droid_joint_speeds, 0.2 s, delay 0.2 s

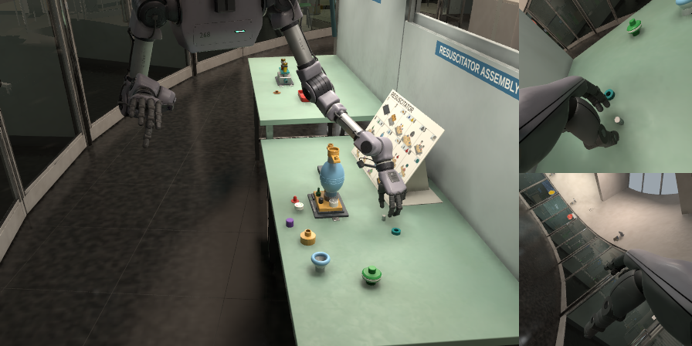R joints -20 14 135 -23 -35 16, 450 -343 472, 69 -31 -65, 71 12 69, 96, tips 15 -12 123, 26 105 124, 5 106 125, -16 106 122, -40 102 103. L joints 8 20 55 42 -31 -31, 461 444 47, 1 0 -100, -100 8 -1, 47, tips 15 -16 124, 23 -77 125, 5 -78 125, -11 -40 66, -27 -38 59. Torso joints 645. Base. Camera 1580 -519 916, -82 35 -45, 40 92 -2

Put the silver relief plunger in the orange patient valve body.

[0.00, 0.01, 0.00, 0.00, 0.00, 0.01, 0.00, 0.000, 0.000, 0.000, 0.000, 0.000, 0.000, 0.000, 0.000, 0.000, 0.000, 0.000, 0.000, 0.000, 0.000, 0.000, 0.04, -0.02, -0.08, 0.02, 0.03, -0.05, 0.65, 0.000, -0.010, 0.000, -0.002, 0.017, 0.000, 0.000, 0.013, 0.000, 0.000, 0.000, 0.000, 0.000, 0.000, 0.000, 0.000, 0.000, 0.000, 0.00]
